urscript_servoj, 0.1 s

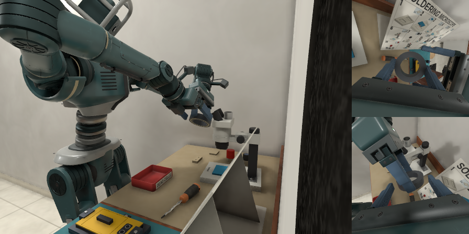R joints 109 45 -115 124 -104 26 18, 436 -21 291, 33 68 -65, 93 -37 9, 90. L joints 57 29 -50 109 78 -80 47, 445 4 279, 10 -64 -76, -35 -74 57, 73. Torso joints 491. Base. Camera 598 -698 418, -32 93 -18, 95 32 -2
servoj([1.9015, 0.7849, -2.0058, 2.1570, -1.8182, 0.4540, 0.3159]) # right
rq_move(46) # right
servoj([0.9929, 0.5148, -0.8701, 1.9106, 1.3694, -1.3889, 0.8262]) # left
rq_move(86) # left
set_torso([0.491])
set_base([0.000, 0.000, 0.0000])

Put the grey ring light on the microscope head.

servoj([1.8451, 0.7254, -1.9946, 2.1169, -1.9190, 0.4467, 0.3987]) # right
servoj([0.9910, 0.5156, -0.8701, 1.9104, 1.3693, -1.3870, 0.8242]) # left
rq_move(110) # left
set_base([0.000, 0.000, -0.0001])
